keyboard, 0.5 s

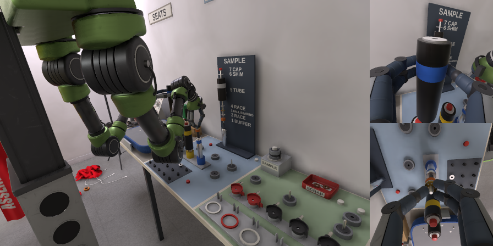R 19 378 985, 0 100 0, -80 0 -60, 7, tips 0 -13 145, 12 11 146, -12 11 146. L -105 224 1134, 97 0 24, 24 0 -97, 41, tips 0 29 144, 12 -29 145, -12 -29 146. Base. Camera 624, -4 34 94, 99 12 0

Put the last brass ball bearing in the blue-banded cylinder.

R> r19 z18 thumb 0 -4 0 index 0 3 0 middle 0 3 0 L> x14
